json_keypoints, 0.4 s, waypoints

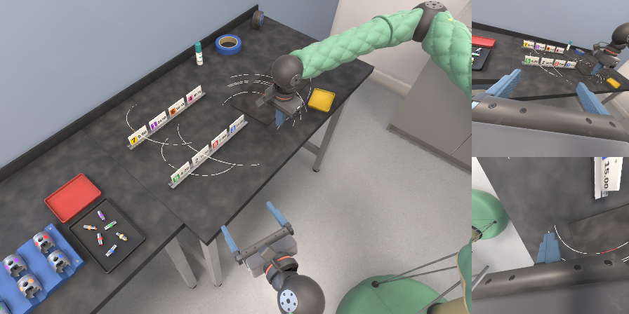R 631 -493 64, -1 -1 -100, 81 -59 0, 0. L 691 -96 156, 56 -80 -21, -81 -59 7, 110. Camera 675 193 826, 9 -56 -82, -99 -14 -1
{"right": {"points": [632.6, -491.1, 183.9, 623.3, -486.9, 63.9, 639.4, -498.7, 63.9]}, "left": {"points": [623.0, 0.0, 181.5, 638.3, -134.0, 160.8, 742.9, -57.5, 151.1]}}

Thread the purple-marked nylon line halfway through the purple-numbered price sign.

{"right": {"points": [630.5, -496.6, 199.7, 620.9, -493.3, 79.7, 637.5, -505.1, 79.8]}, "left": {"points": [623.1, 0.1, 181.3, 638.4, -133.9, 160.6, 743.1, -57.4, 150.9]}}
